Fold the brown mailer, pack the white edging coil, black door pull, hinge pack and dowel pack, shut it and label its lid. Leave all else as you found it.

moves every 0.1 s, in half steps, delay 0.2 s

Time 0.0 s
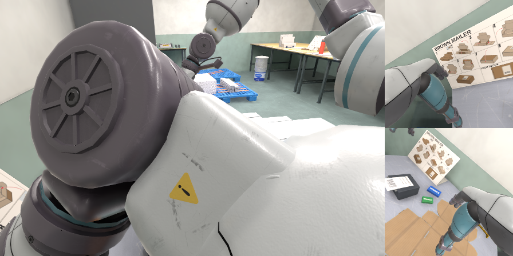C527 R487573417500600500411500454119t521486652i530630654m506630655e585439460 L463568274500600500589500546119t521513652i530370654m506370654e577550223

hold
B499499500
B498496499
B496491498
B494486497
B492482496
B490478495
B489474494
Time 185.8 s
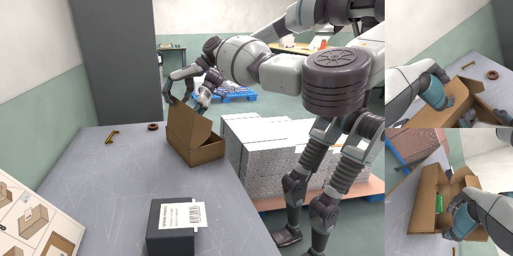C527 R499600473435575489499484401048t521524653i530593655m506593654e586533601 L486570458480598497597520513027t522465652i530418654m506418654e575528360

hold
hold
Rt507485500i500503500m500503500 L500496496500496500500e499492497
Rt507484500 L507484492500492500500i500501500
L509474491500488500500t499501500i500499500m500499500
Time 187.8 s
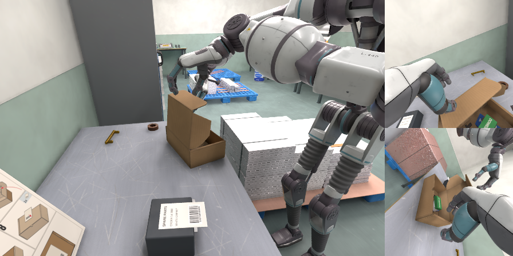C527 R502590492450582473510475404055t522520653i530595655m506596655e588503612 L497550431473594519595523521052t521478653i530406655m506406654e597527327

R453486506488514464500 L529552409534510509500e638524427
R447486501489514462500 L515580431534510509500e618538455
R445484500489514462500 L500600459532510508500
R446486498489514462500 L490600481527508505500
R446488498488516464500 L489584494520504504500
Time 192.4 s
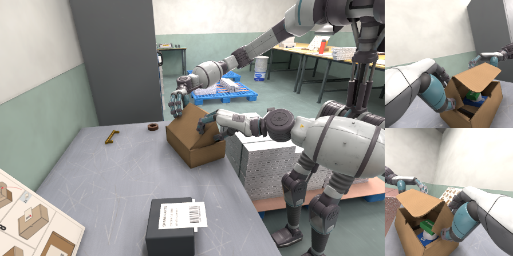C527 R491594474510571430458439433053t523521653i530593654m506596655e584546591 L519590425447572545580560498044t522472653i530408654m506408654e655568324

R499514497i500498500 L546454528481470494500m500496500
Rt497494500 L536446551475474491500
L523444570472476489500t500501500
Rt496493500 L500456587471478491500e395552613
Rt495492501 L473472595473480492500e382546632
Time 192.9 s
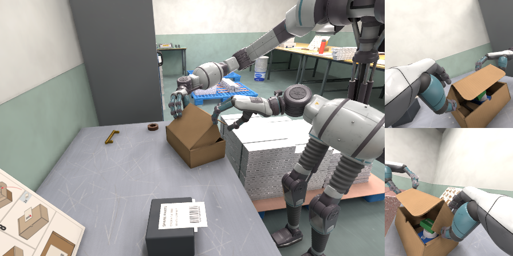C527 R491595475509571430458440432050t524525653i530596654m506596655e585549590 L532580428441578521581558512051t522478653i530406655m506406654e659577333

Rt495491501 L450486600472482494500e379534641
Rt495490501i499497500 L438492601473482495500e385520644
Rt494489501 L438496601473482495500e393506638
Rt494489501 L442496594475484496500e406496626
Rt493488501 L454496573480488498500e430490599
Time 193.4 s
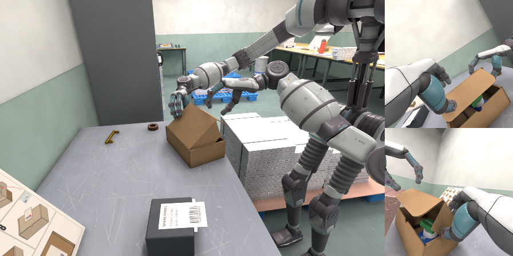C527 R491595474510571431457440432051t524524653i530596654m506596655e585548590 L525573450445583492582555513052t522478653i530406655m506405654e632587365

Rt493487501 L466502550487492500500e455492566
L475516521494496499500e480496528
Rt492486500i500497500 L477532501
Rt492485500 L474542486
Rt492484500i501497501 L472550485502502496500
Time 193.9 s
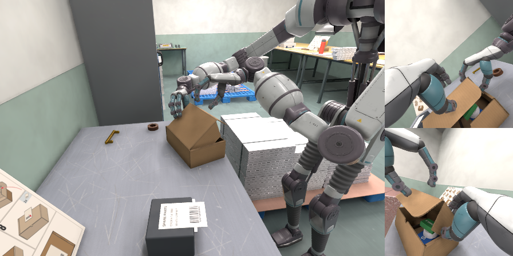C527 R491595474510571431457440432051t523524653i529595654m506596655e585548590 L516573465449582474582555513052t522478653i530406655m506405654e616586387

R499516497t492484500 L471554486507500488500
Rt492483500 L474556488511500481500e503502499
Ri500499500 L485554494512500477500e504502502
Rt491482500i500501499 L499554497512500477500e509506505
Rt491481500i500502499 L510546499514500474500
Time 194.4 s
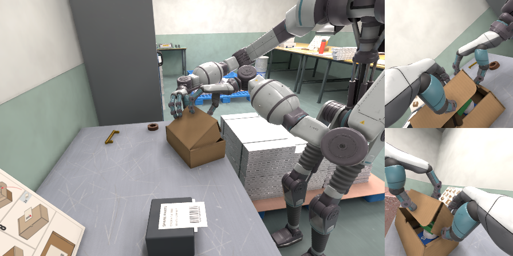C527 R491595474510571431457440432050t522524653i530593655m506596655e584548590 L509586463455587477586548515052t521478653i530406655m506405654e618587386

Ri500503500 L517534493514500471500
Rt491480499i500502500 L528522486513500473500i499503500
Rt491479499 L541522484511500476500
Rt491479499 L542526491506500485500i499506500m500502500
Rt491478499 L533528502502500492500i500507499m500503500
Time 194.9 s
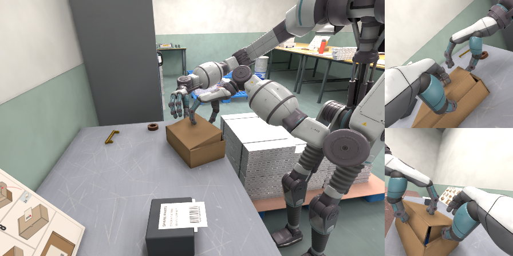C527 R491595474510571431457440432052t522523653i530595655m506596655e584548590 L514595462475596488594527519055t522479653i530402655m506404654e621589388

L522534505i500509499m500505500e516508495
Rt491478499 L507530504i500510499m500505500
hold
Rt492478500 L497510501i501506500m500502500
Lm500499500
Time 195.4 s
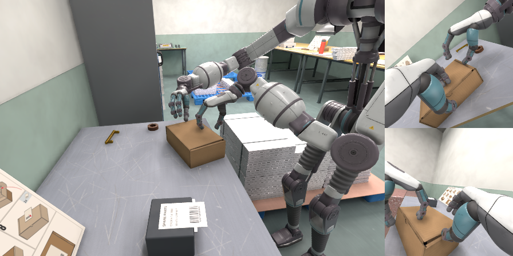C527 R491595474510572431458440432053t521522652i530595655m506596655e584548590 L521601461480598490596521520052t522478653i529406654m506405655e626591386

Li501504500
Rt493479499
R498518499t493480499 L495508497499504497500i500503500
R495514497 L489506492499508497500
R491512495 L480506482499514497500
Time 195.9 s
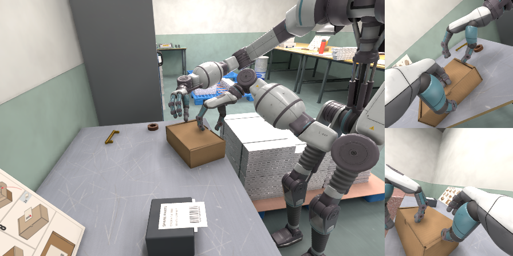C527 R491594474510572431457440432054t521521653i530595655m506596655e584548590 L521601461480598491596521520051t522478653i530407655m506406655e626591386

R489512496t493480499 L474508477499518497500i500500499
R487514495t493482499 L470508472499520497500i500497500
R487516495t492484499 L470508472499520497500i500495501
R489516496t491487499 L475508479501516498500i500494501
Rt489489499 L484508487i500493501
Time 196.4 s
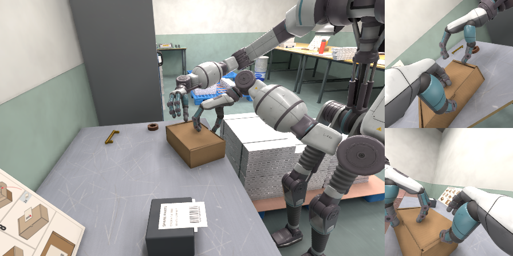C527 R490594473510571431457440432059t523516653i530595655m506596655e583548589 L517601458480598493597521508048t522478653i530412653m506406655e625589379

Rt489490499 Li500493501
Rt488492499 Lt498498500
R495516497t488493499 Li499496501
R495514497t492495500 L496508498497500501500t498499500i499500500m500502500
R495504497t496503500i500498500m500499500 L507508495493498508500i500505500m500505500
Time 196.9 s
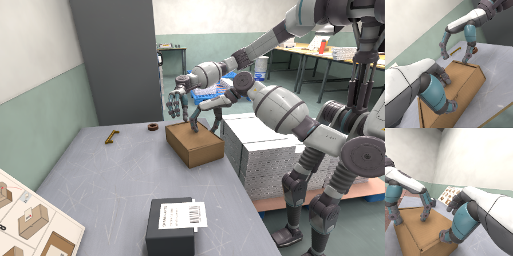C527 R489594473510572431457441432059t524516653i530595655m506596655e582548589 L515601456479598495598521501053t523480653i530405655m506406655e624588375

R495492497t497507500i500496500m500498500 L517506493487494516500m500505500e524506490
R497480496t497502500i500502500m500501500 L524506490484492521500i500506500m500504500e529508489
R499468497i500503500 L520506488486492522500t500499500i500502500m500501500e526508489
R501464503 L505504487492496514500t501487499i500507499m500504499
R498460504502498501500t500499500 L485502485t502475496i500513497m500508498
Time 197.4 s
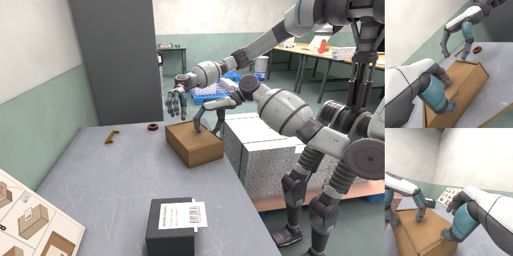C527 R488591472510571431458440432054t521521653i530595655m506595655e582548589 L517602453469594486595532503048t521479653i530410655m506411655e628589373

R495470502515496501500 L471500482497500501500t499500500i500501500m500499500
R494490499530494500500 L473504483t499503501i500496501m500497501
R495498497538494502500e457426513 L491498488t499508501
R496500498541494504500 L510490494t499503500
R497498501541494504500 L522486498
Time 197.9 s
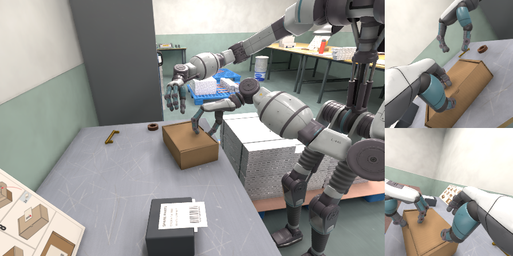C527 R487584473511580441460449424057t521519653i530596655m506597655e578539592 L513601450465592483593536503039t522472653i530413655m506413654e628588372

R498500499541492504500 L524490497t500499500
R496502500541492504500 L526494487501500503500
R495502497541494504500 L532494474502500505500e532502463
R496504498541494504500 L545494447501502510500e553498436
R496504498541494504500 L555492425502502513500e574492415
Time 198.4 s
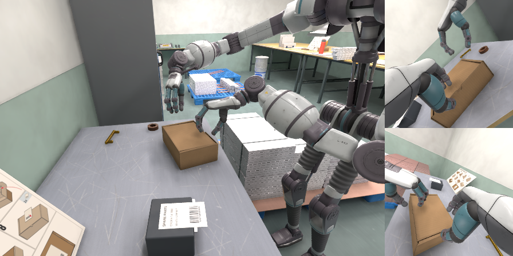C527 R486585474510596473467478408057t521519653i530596655m506597655e568525591 L518598448463591483593538503040t521473653i530412655m506412655e631589369

R497504496541492504500 L547494405504504518500e589482400
R496504495541492504500 L534498396505504521500e592472395
R495506497538494502500 L518502387504504523500e589464396
R495506497531496501500 L510504385505504521500e587456404
R497504501520498502500 L506504385503504520500e582452413
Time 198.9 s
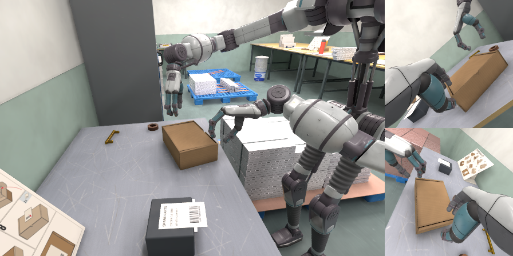C527 R485586475507600505473507404057t521519653i530596655m506597655e558521584 L528596429452586486587549502040t521472653i530412655m506412655e649585348

L505504387503504520500e579450422
L507506387503504520500e578452433
L505506387505504521500e576454444
L503504386505502521500e575458454
L501504386504502523500e570466468
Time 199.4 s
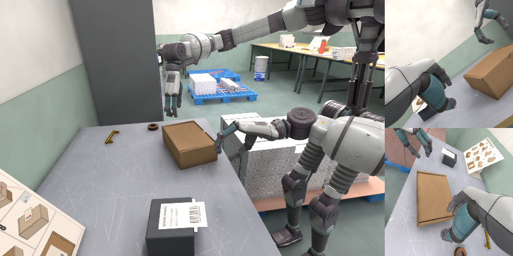C527 R484587476505598520474521406057t521519653i530596655m506597655e554520580 L529596401437577490577564501040t521472653i530412655m506412655e670573327

L496506386504504523500
L493512387504504523500
L485514389503502520500e545502506
L478516394500502516500
L463516398501502514500
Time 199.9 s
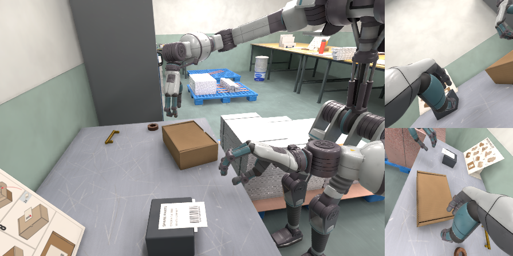C527 R484587476505598520474521406057t521519653i530596655m506597655e554520580 L528597369422562496562578501040t521472653i530412655m506412655e687566319

L457522408503500511500e486516513
L461518429502500508500
L471510452501500507500
L487506477
hold
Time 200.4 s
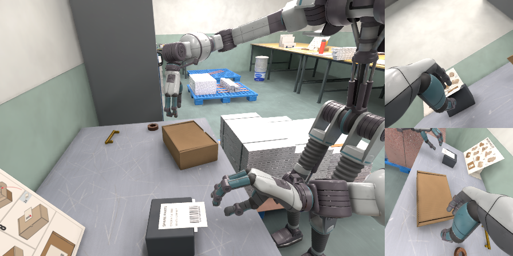C527 R484587476505598520474521406057t521519653i530596655m506597655e554520580 L519601347416554498554584501040t521472653i530412655m506412655e687568321

hold
L500502500
hold
hold
L481504501t500497500i500504500m500504500
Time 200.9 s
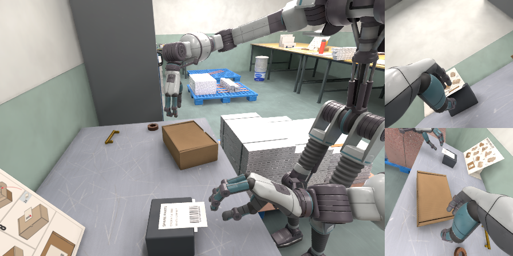C527 R484587476505598520474521406057t521519653i530596655m506597655e554520580 L518601345415553498553585501040t521472653i530412655m506412655e686567320

L462506502500498500500t500495500i500505500m500505500
L453508502i500505500m500505500
L458508502500496500500t500496500i500505500m500505500
L465504501t500496500i500505500m500505500
L473500499t500496500i500506500m500505500
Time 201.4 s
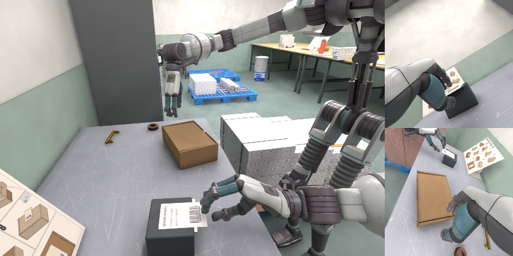C527 R484587476505598520474521406057t521519653i530596655m506597655e554520580 L512602345415553497553585502031t522468653i530417655m506417655e680570323

L485498499t500496500i500506500m500505500
Lt500496500i500506500m500505500
Lt500496500i500506500m500506500
Lt499496500i500506500m500506500
Lt499496500i500506500m500506500
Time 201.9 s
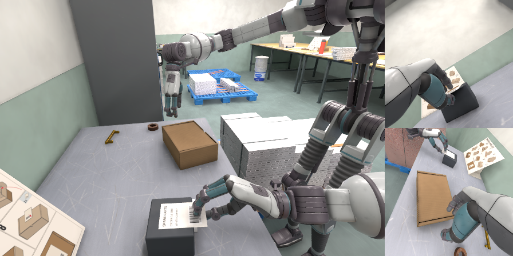C527 R484587476505598520474521406057t521519653i530596655m506597655e554520580 L506603345415553496553585502015t522462653i530427655m506426655e675572325

Lt500495500i500506500m500506500
Lt500495500m500505500
Lt500495500
Lt500496499i500505499m500502499
Lt501490496i500509496m500504497
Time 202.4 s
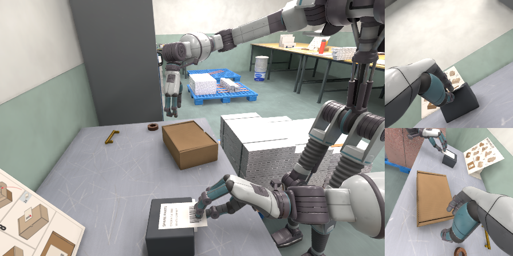C527 R484587476505598520474521406057t521519653i530596655m506597655e554520580 L506603345415553496553585502002t521456654i530434655m506434655e675572325

Lt502484494i499513494m501506496
Lt502484494i499513494
Lm501506497
Lt501487496m500506497
L506496501
